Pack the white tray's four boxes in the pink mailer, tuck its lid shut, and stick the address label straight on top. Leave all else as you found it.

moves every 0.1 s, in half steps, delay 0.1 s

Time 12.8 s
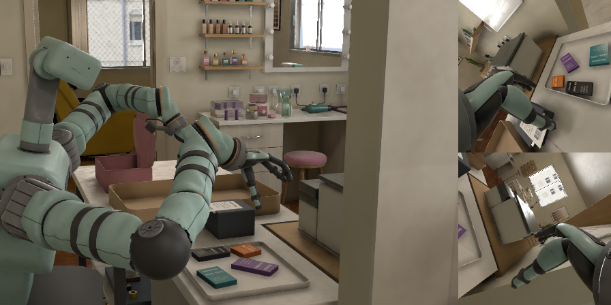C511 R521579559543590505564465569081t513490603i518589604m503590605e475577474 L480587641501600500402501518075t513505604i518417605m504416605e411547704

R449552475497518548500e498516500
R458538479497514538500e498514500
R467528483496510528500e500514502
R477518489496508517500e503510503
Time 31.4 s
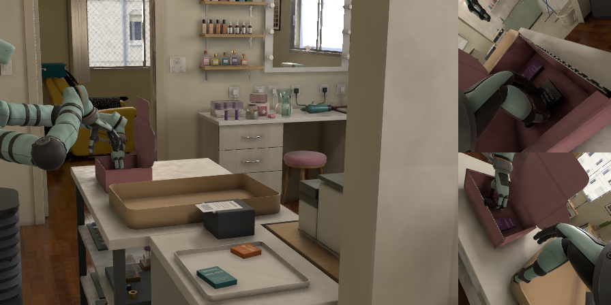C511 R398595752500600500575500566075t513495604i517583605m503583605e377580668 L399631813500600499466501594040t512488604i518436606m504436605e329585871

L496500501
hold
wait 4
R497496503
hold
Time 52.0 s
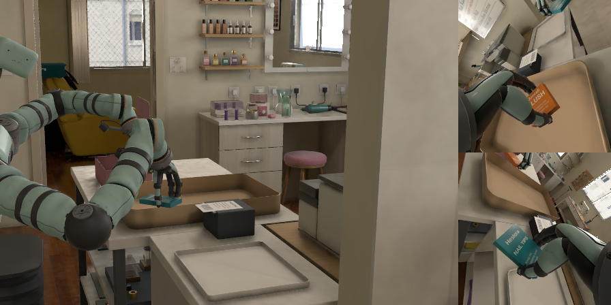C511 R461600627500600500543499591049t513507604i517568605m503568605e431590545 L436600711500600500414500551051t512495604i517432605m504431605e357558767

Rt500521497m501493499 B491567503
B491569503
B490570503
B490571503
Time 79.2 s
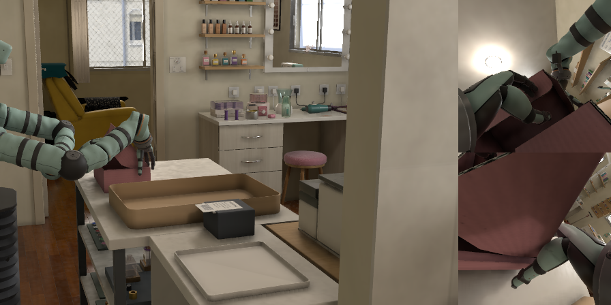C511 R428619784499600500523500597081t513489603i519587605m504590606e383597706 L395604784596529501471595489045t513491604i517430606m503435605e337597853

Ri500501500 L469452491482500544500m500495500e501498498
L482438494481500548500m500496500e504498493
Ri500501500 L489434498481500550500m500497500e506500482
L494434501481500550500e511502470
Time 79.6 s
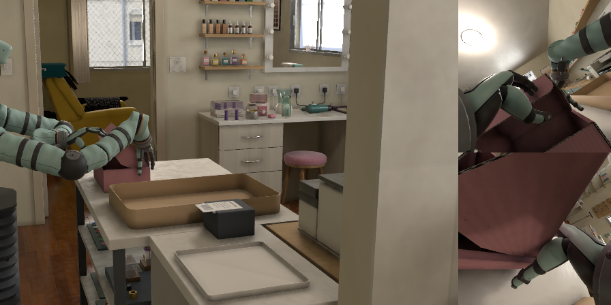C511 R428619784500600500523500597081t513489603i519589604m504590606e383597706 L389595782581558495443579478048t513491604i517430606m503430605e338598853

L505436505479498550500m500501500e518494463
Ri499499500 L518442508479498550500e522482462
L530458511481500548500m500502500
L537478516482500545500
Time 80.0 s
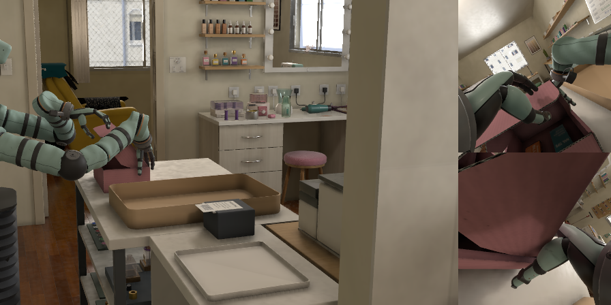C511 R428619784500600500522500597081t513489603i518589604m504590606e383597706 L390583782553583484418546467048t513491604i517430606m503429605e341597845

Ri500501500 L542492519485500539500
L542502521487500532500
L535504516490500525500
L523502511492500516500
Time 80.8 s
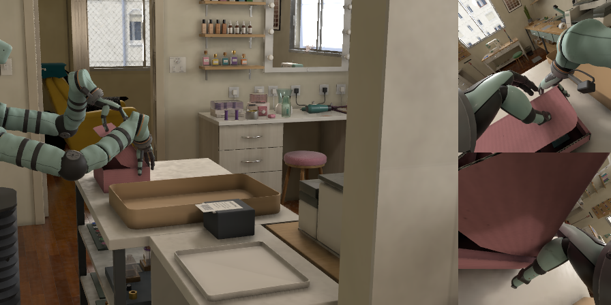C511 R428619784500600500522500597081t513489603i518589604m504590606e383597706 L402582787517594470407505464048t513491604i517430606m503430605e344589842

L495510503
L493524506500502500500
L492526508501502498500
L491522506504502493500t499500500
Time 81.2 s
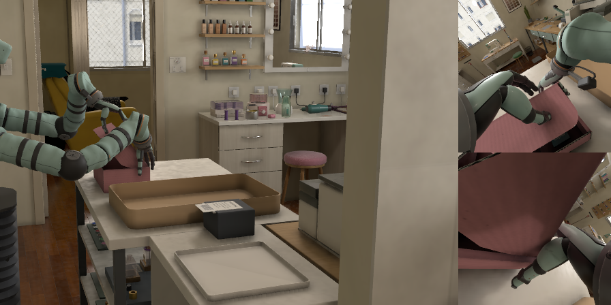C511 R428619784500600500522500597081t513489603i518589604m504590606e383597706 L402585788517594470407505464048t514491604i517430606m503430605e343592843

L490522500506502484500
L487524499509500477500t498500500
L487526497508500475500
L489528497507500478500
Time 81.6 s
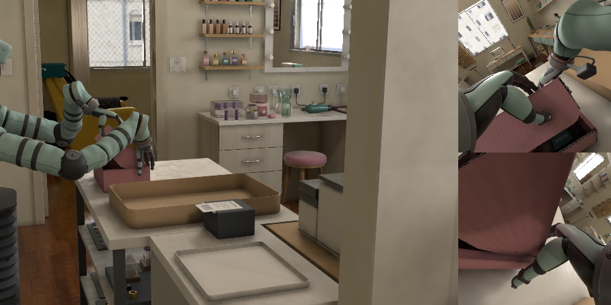C511 R428619784500600500522500597081t513489603i518589604m504590606e383597706 L400591788529592475408520466049t514492604i517430606m503430605e339601845

L489530497507500480500t498499500
L491530498508500482500t498499500
L492530500506500482500
L494532499506500482500t498498500
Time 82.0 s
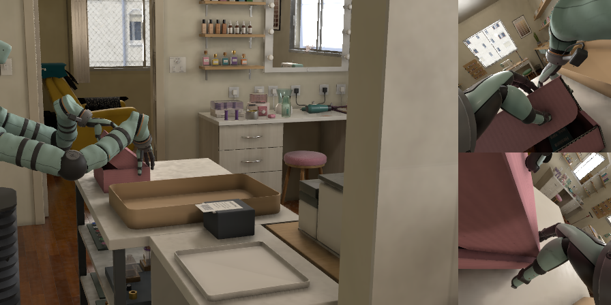C511 R428619784500600500522500597081t513489603i518589604m504590606e383597706 L399597788541589479412533467049t513492604i517430606m503430605e336607847

Ri500499500 L491532498507500480500
L487530497509500477500t498497500
L482528494510500475500t498497500
L482524494510500475500
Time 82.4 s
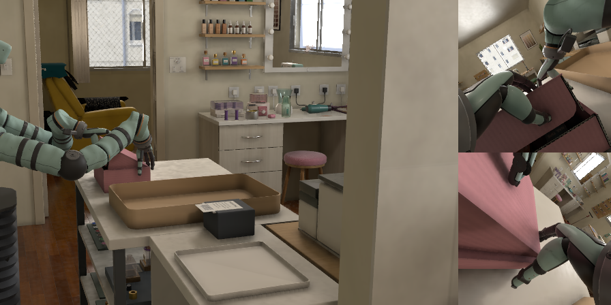C511 R428619784500600500523500597081t513489603i517588604m504590606e383597706 L397604787555582484418548469050t513492604i517430606m503430605e332612851

L485518496506500482500t498497500
Ri501500500 L486512495t499497500m500501500
L491506496498500507500t500494500i500503500m500503500
Ri500501500 L493502496493500520500t501493499i500505499m500505499e505502488
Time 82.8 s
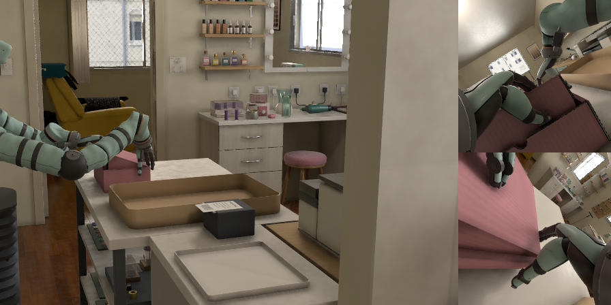C511 R428619784500600500522500597081t513489603i518588604m504590606e383597706 L395608786565575488425560472050t512491605i518430606m503427606e329616852

Ri500501500 L493502496491500529500
R498492500t500502501i500493502m500497500 L491504496489500531500t501495500i500505500m500507499
R502472501t500508501i500486501m500492499 L491506496487500532500t500496500m500506500
R506448501t500512501i500486501m500489500 L493508498487500532500t500506500i500496500m500502500e505504480
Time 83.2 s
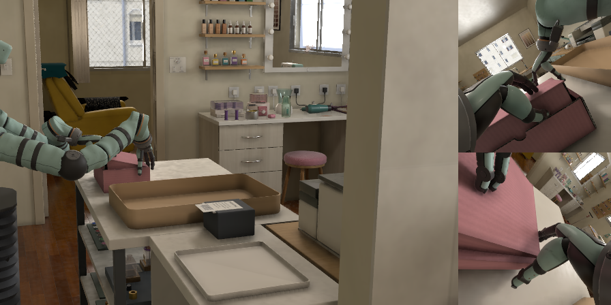C511 R428618785500600500522500597081t513490603i518588605m504589606e383597706 L393609785549585482415542468041t513485604i517434605m503428605e330617848

R513428493497494495500t500512501i500490500m500488500 L496510499490500527500t500507500m500502500
R515424478491486490500i500490499m500488500 L496512501493500522500i500496500
R514446455486476483500t500505499i500489500m500488500 L496514499494500518500
R513472433480468476500t500503498i500489500m500488500 L496514499495500514500m500503500
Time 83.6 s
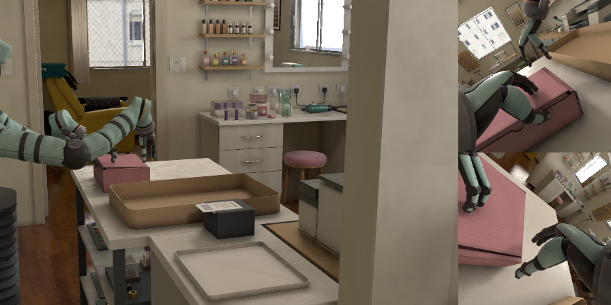C511 R431605782504600497517502598057t513503606i518571606m504575605e385588707 L392612785530592475408521466048t513490604i518431605m503429605e331619844

R513484417475460471500t500507499m500488500
R513484408472456468500t500510500i500495500m500493500 L498498500499498502500m500504500
R514484404470454468500t500511500i500496500m500495500 L498478500
R515486402469452466500i500499500m500499500 L497452503500502500500m500505500
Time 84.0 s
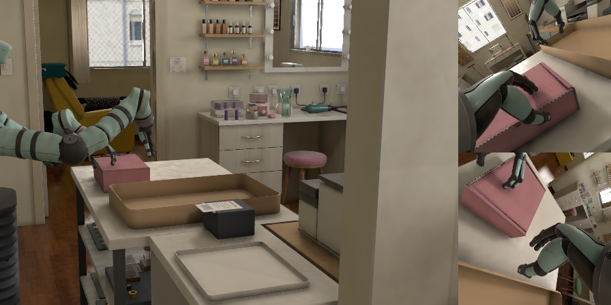C511 R435600764528595484491519598038t513510605i518561606m504561605e385584699 L391614785525593473407515465049t513491604i518430605m504428605e331619843

R515484400469452466500t500507499i500493499m500496499e488504449 L491440523504512501500m500501500
R515486400469454466500t500501500i500499500m500498500 L485442547509522502500m500499500
R515490402469454466500t500502500i500498500m500499500 L477462574511534502500m500498500
R515492400469454466500t501513497i500494498m500496499 L471482591513542501500
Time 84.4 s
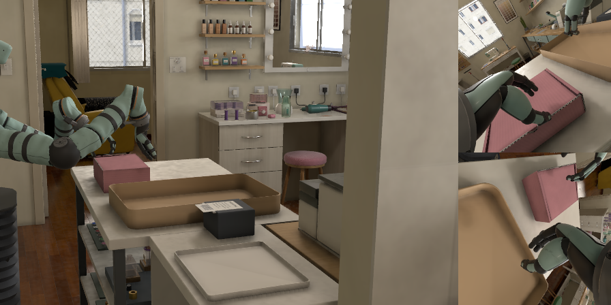C511 R440597742558579480466546582025t513519604i518556605m504558605e382584686 L390603790521594474404514474047t513491604i518430605m504432605e333614846

R515500400469452466500t500502500i500501500m499500500 L470490598515546503500
R516508397469452464500m500501500 L471490600515548503500t500497500i500503500m500503500e450504566
R517512393469454464500t499496501 L471490600515548503500t500494500i500505500m500505500e450504555
R518512395469454466500e455544449 L470492598517546502500i500505500e455498550
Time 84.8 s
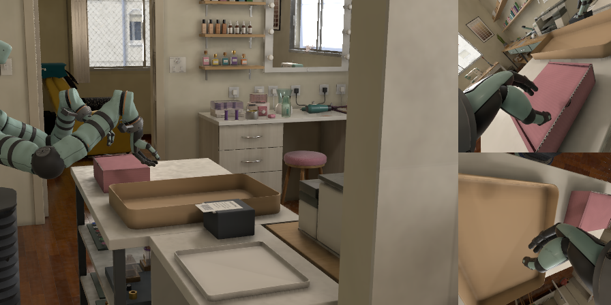C511 R445597720582557491456572554021t513523604i518556605m503557605e374589671 L384601811512597479402514510047t513491604i518431605m504431605e323614863

R518510397469454466500i500501500e452548456 L469492600517546502500t500495500i500505500m500505500e459490545
R519510399471456466500e452548462 L471494600515548504500t500496500i500505500m500504500e463486542
R517510407474460467500e456544472 L470494598517546504500t500496500i500505500m500504500e468478539
R515510416475464471500e464538480 L471494593517544502500i500505500m500504500e474474535
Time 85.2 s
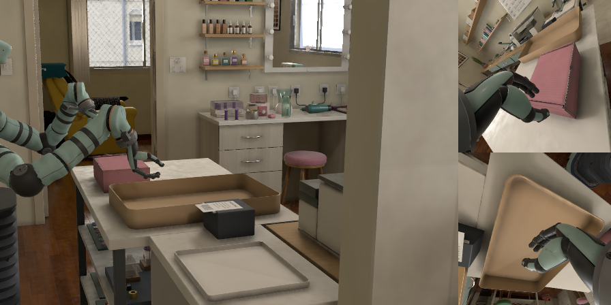C511 R450599697593534513464591521024t513521604i518557605m504558605e363599660 L377599832504599488412510546034t513484604i517438605m504438605e313612874

R512506431480470476500e474530488 L475494582513538503500t500497500i500505500m500504500e478474530
R511506444483476481500e482524494 L480494569511532503500t499497500i500505500m500504500e483474525
R506504457487484487500 L484496551509524502500t499496500i500505500m500504500e490478517
R503502470491490490500 L488498536507516502500i500505500m500504500e492484510
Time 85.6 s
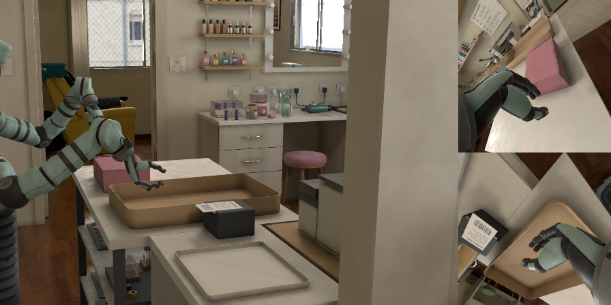C511 R453600682593521532479598498024t513521604i518558605m504558605e357605656 L372598851501600497429503571026t513481604i517444605m504442605e307607881

R501498485496494493500 L492498518504508501500t500496500i500505500m500504500e499490504
Lt500496500i500505500m500504500
Lt500496500i500506500m500504500
Lt500496500i500506500m500504500
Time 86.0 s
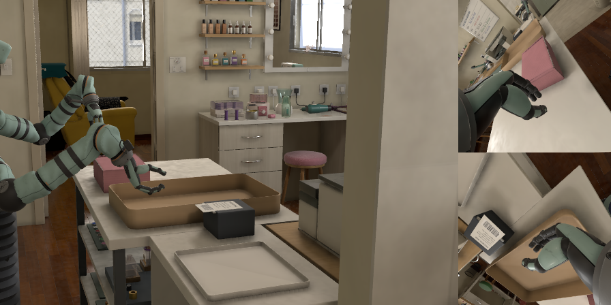C511 R454601678592517536484599493024t513521604i518558605m504558605e355607655 L370598856500600500435500576016t513477604i517450606m504447605e306605882

Lt500496500i500506500m500505500
Lt500496500i500505499m500505500
Lt500496500i500504499m500505500
Lt500496500m500505500
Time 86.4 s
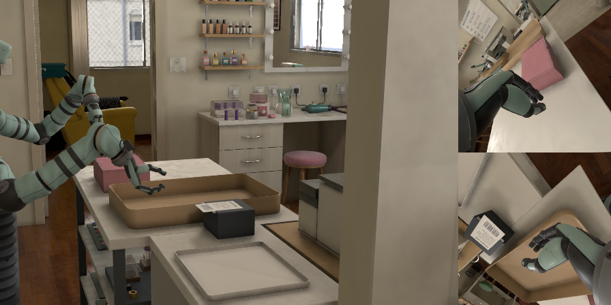C511 R454601678592517536484599493024t513521604i518558605m504558605e355607655 L370598856500600500435500576005t513472604i518456606m504453605e306605882

Lt500496500m500504500
R499496502 Lt500496500
Lt500495500
Lt500495500
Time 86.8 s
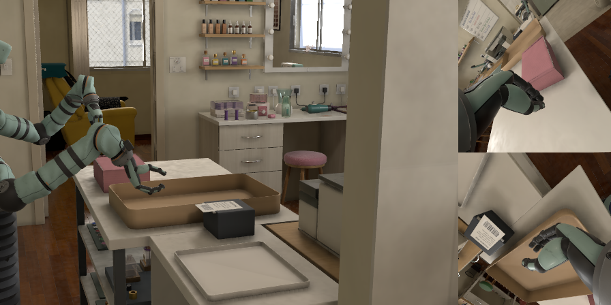C511 R454601678592517536484598493024t513521604i518558605m504558605e355607656 L370598855500600500435500576000t513468605i518458605m504458605e306605882

Lt501492497i500505498m500503499 B502496500
Lt501489496i499508497m500504498 B508485500
L501496498t500496498i500504499m500501499 B516472500
B521463500
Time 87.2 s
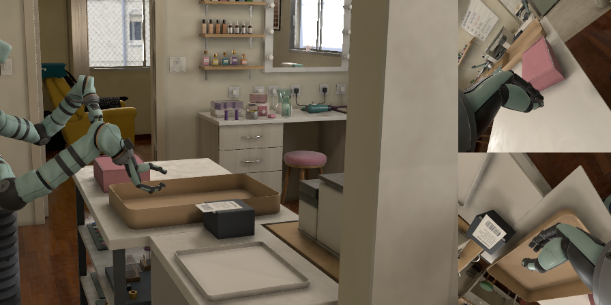C511 R455599678592517536485599493024t513521604i518558605m504558605e358607653 L371598855501600500435501576000t512465604i518458605m504459605e308605880

Lt501497499 B522460500
Lm500501500 B520464501
Li499503499 B514474501
B506488500
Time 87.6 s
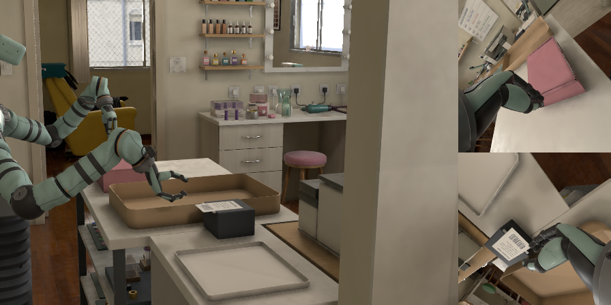C511 R472603663592518536483598494024t513521604i518558605m504558605e372607641 L388598840500600501435499576000t512466604i518459605m504459605e322605868

hold
R488486509
Li500502499
hold
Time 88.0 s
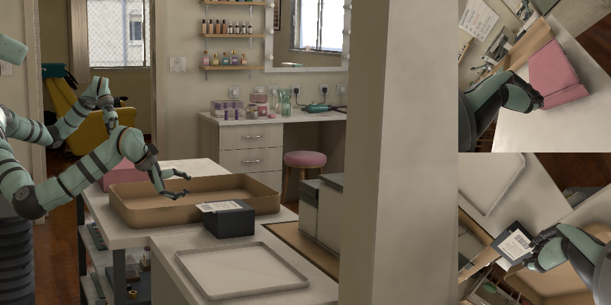C511 R472600662592517536485599493024t513521604i518558605m504558605e374606638 L388598840501600500435501576000t512466604i518458605m504459605e324605866

hold
Lt501496499
hold
hold
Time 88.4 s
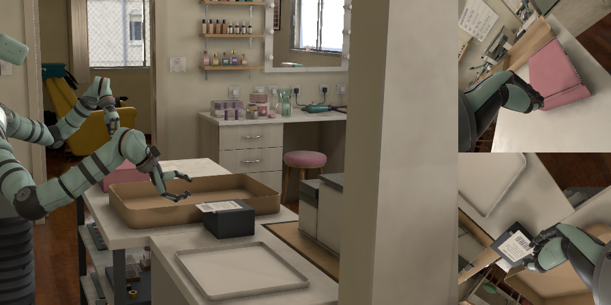C511 R473601661592517536484598494024t513521604i518558605m504558605e374607638 L389598838500600500435500576000t512467605i518460605m504459605e325605865

Lt500496498
Li500499500
hold
R498500500
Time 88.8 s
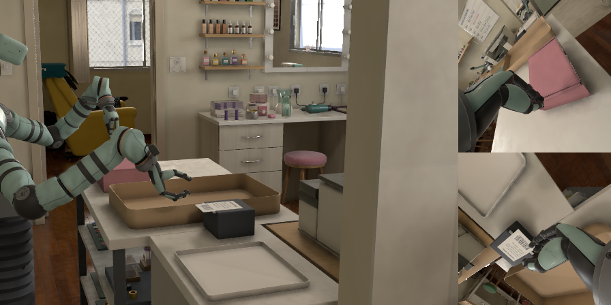C511 R473601662592517536484598493024t513521604i518558605m504558605e374607639 L389598839500600500435500576000t512467604i518460605m504459605e325605865

R500514500
R504532501
R507544502
R508548500
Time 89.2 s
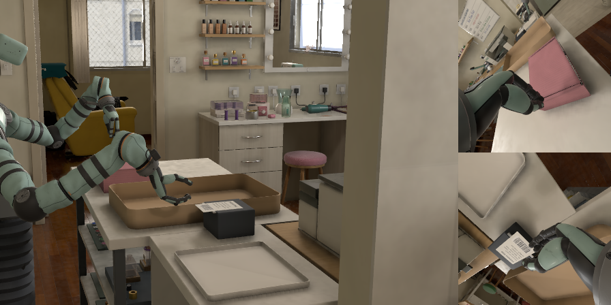C511 R474605662592517536484598493024t513521604i518558605m504558605e374609639 L389598839500600500435500576000t512467604i518460605m504459605e325605865

R508544500
R511536503
R516522506 Lt501497499
R519508510 Li501499500
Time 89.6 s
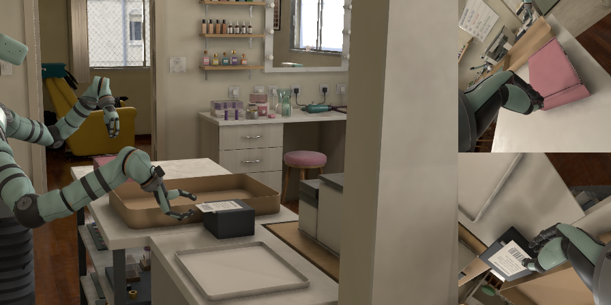C511 R476615662592517536484599494024t513521604i518558605m504558605e373614642 L389598839500600500435500576000t512467604i518460605m504459605e325605865

R521502511
R521500509
R512496505 Li500499500
hold
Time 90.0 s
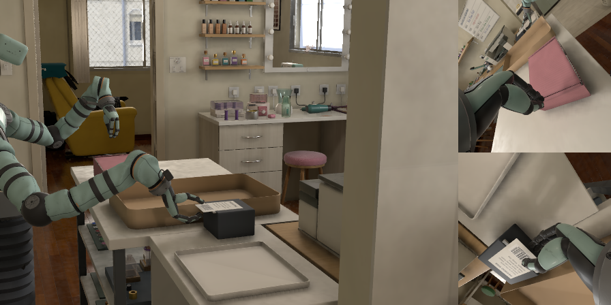C511 R482617664592517536484598493024t513521604i518558605m504558605e377613646 L389598839500600500435500576000t512467604i518460605m504459605e325605865

hold
Rt500502500i500498500m500498500
Rt500504500i500495500m500496500
Rt500504500m500496500
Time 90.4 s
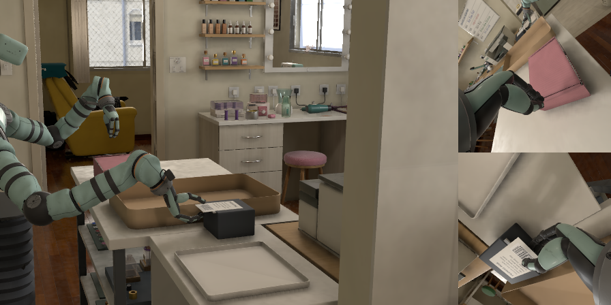C511 R482617664592517536484598493023t513522604i518557605m504558605e378613646 L389598839500600500435500576000t512467604i518460605m504459605e325605865

Rt500504500i500495500m500496500
Rt500503500i500495500m500496500
Rt500503500i500495500m500496500
Rt500503500i500495500m500496500
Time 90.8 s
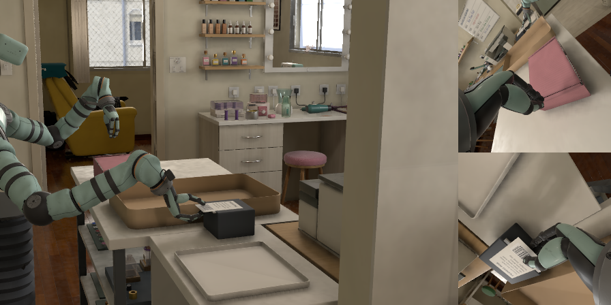C511 R482617664592517536484598493013t513526604i518551605m504552605e378613646 L389598839500600500435500576000t512467604i518460605m504459605e325605865

Rt500504500i500495500m500496500
Rt500504500i500495500m500496500
Rt500504500i500495500m500495500
Rt500504500m500495500
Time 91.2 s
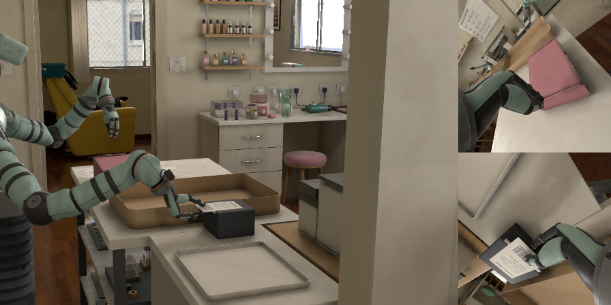C511 R482617664592517536484598493004t513530604i518545606m504548605e378613646 L389598839500600500435500576000t512467604i518460605m504459605e325605865

Rt500504500m500495500
Rt500502500i500497499m500500499 Lt500497499
Rt500507497i499493497m500499499
Rt501513494i499489495m500497497
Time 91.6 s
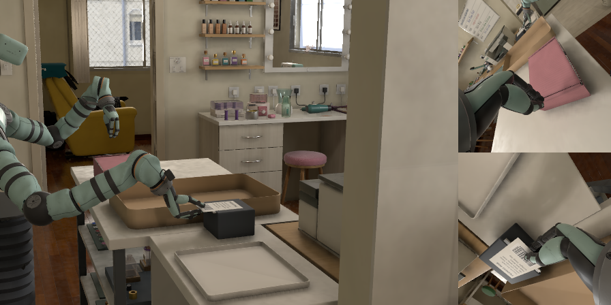C511 R482617664592517536484598493000t513532605i518543606m504543605e378613646 L389598839500600500435500576000t512467604i518460605m504459605e325605865

Rt502515493i499488495m500496498
R496492501
R491476498t501515494e505496503
R488456495i495492496m500496498
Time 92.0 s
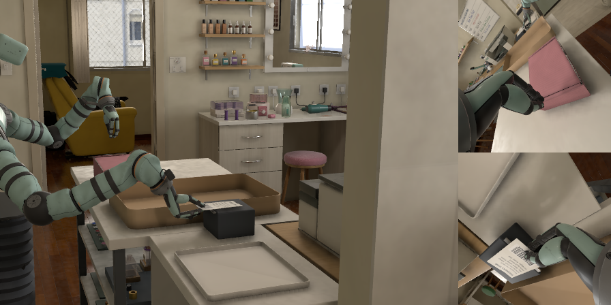C511 R482617664592517536484598493000t514533604i522539605m503543604e378613646 L389598839500600500435500576000t512467604i518460605m504459605e325605865

R484448494
R478446493500500502500m501495498
R463438491499500504500
R449436494
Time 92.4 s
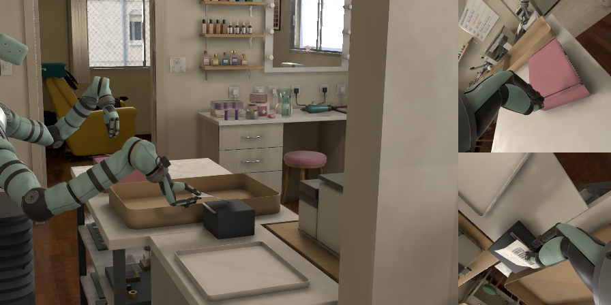C511 R479607663592518536483598494000t512534604i519540605m503544605e378609643 L389598839500600500435500576000t512467604i518460605m504459605e325605865

R445448526499500502500
R446466565e495488489
R452482590499498502500e505498503
R459492603500498502500e515498513
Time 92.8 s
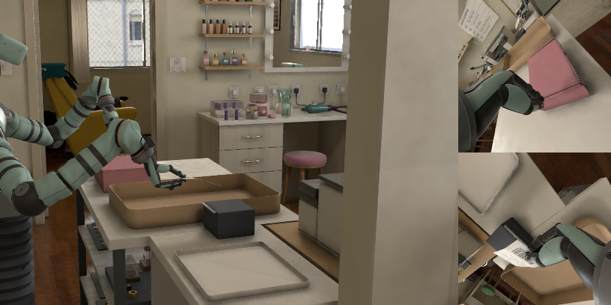C511 R468597669592520535482598492000t512534604i519540605m504544605e374604637 L389598839500600500435500576000t512467604i518460605m504459605e325605865

R462496606t503514494m500494496e521498518
R460498606e526496523
R459498604e532494529
R459496604e538492536 Lt501496499
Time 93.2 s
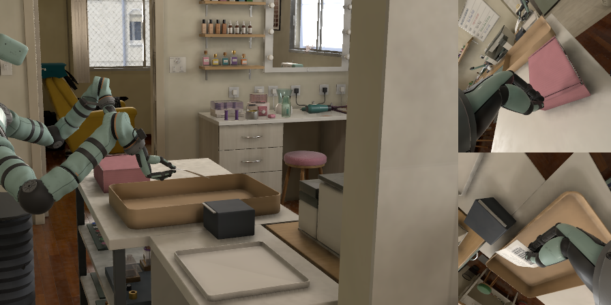C511 R459596691591521535481598492000t513534604i519540605m505543604e378603640 L389598839500600500435500576000t512467604i518460605m504459605e325605865

R459496604e541492543
R459498603500500500500e543492551
R457498601e545492557
R452496600t504515495m499495498e544490561
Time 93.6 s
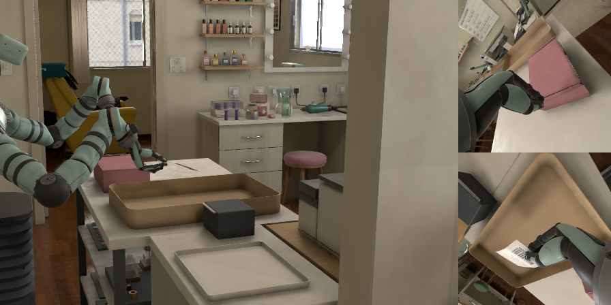C511 R451596714592521534481598492000t513534604i519540605m505543604e386601649 L389598839500600500435500576000t512467604i518460605m504459605e325605865

R448496599e543488568
R445496598e540486573
R443498594e537484577
R442496590e534480580
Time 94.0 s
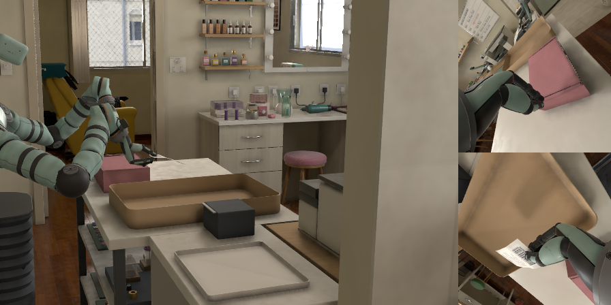C511 R440596736592520534481598492000t513534604i519541605m503543605e396597663 L389598839500600500435500576000t512467604i518459605m504459605e325605865

R437496589500500502500e531476585
R435496588e526472588
R434498586e518470590
R432498584e512468592
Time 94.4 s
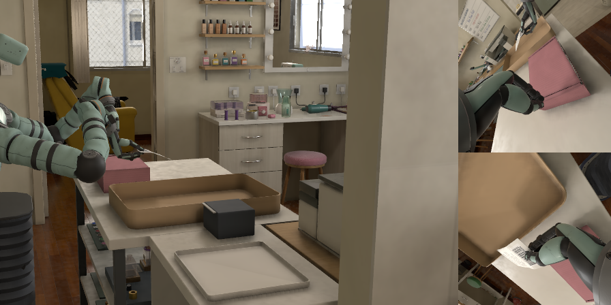C511 R427596757592521534481598492000t513534604i519541605m503543605e403591682 L389598839500600500435500576000t512467604i518459605m504459605e325605865

R430496583e505466596
R431496582e497466597
R432496584e489468599
R431498582e481474599
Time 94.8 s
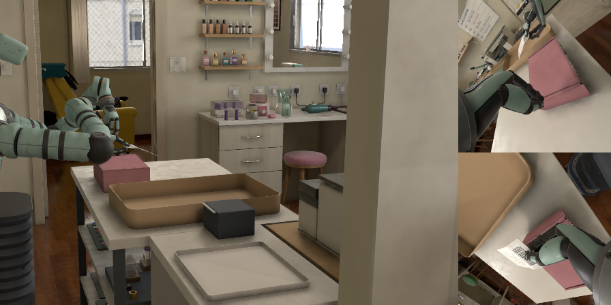C511 R412596776592521534481598492000t513534604i519541605m503543605e404582703 L389598839500600500435500576000t512467604i518459605m504459605e324605865

R434498578502500501500e473480593
R439496572e468474582
R452496557t503514494i497489496m501494497e472470562
R464496538
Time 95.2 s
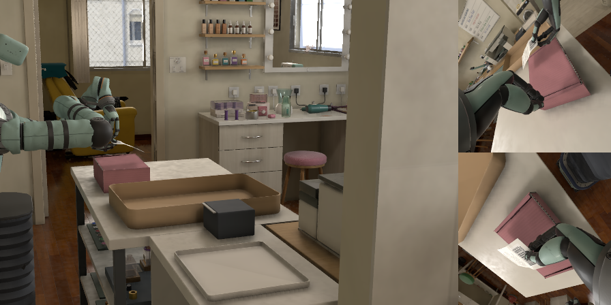C511 R398597795592521533481598493000t513534604i519541605m503543605e399574725 L389598839500600500435500576000t512467604i518459605m504459605e325605865

R481496517
R495496503t505515494i501490496m500496497
Li500501499
hold
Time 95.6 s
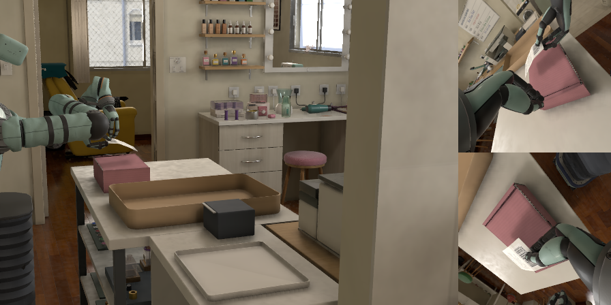C511 R393597800592521534481598493000t512534604i515542605m504542604e396571730 L389598839500600500435500576000t512467604i518459605m504459605e325605865

hold
hold
R499498496
R501498494
Li500499500
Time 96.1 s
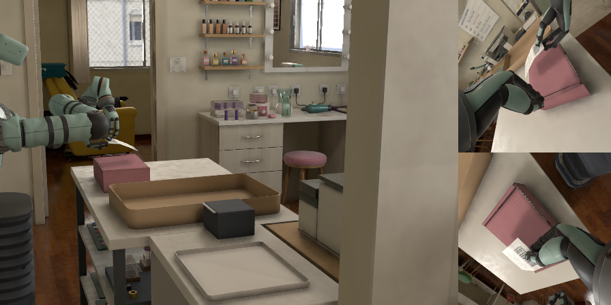C511 R393597800592521534480598493000t513534604i516542605m503542603e396571730 L389598839500600500435500576000t512467604i518460605m504459605e325605865

R499496494
hold
hold
R500510498495504503500t503515494
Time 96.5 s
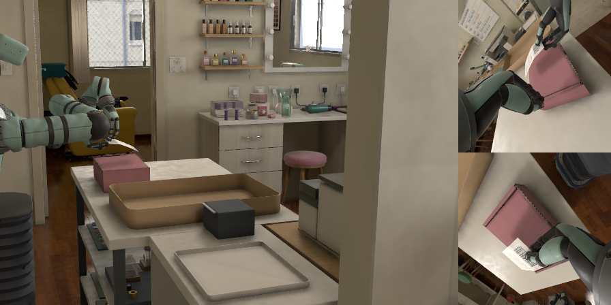C511 R393597800592521534480598493000t513534604i516542605m503542603e396571730 L389598839500600500435500576000t512467604i518460605m504459605e325605865

R500524500489508507500 L501496494
R500528500488510509500 L511500479
R500528500488510511500 L523504459t500497499
R497524497491506513500 L533506441i500499500
